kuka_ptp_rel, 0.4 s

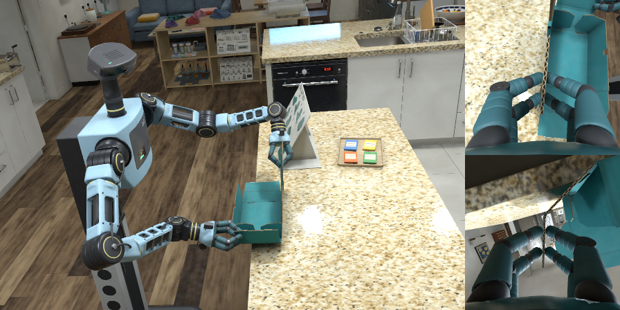R joints 7 61 -62 125 -51 -57 27, 455 -201 994, 96 7 -26, 0 97 26, 3, tips 19 -7 128, 19 12 130, -19 11 129, -19 -8 128. L joints 56 19 -25 54 71 -94 23, 611 149 1072, 3 -64 -77, -99 -13 7, 0, tips 18 9 126, 19 -4 124, -19 -7 126, -19 6 125. Torso joints 831. Base. Camera 631 -1441 1969, -12 88 -46, 99 8 -10

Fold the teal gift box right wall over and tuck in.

R: GRIP(31.7)
R: SET_thumb({thumb_x 0.0, thumb_y -14.2, thumb_z 2.3})
R: SET_index({index_x 0.0, index_y 9.0, index_z 1.1})
R: SET_middle({middle_x 0.0, middle_y 10.7, middle_z 2.3})
R: SET_ring({ring_x 0.0, ring_y -12.4, ring_z 3.5})
L: SET_thumb({thumb_x -0.1, thumb_y 0.2, thumb_z 1.6})
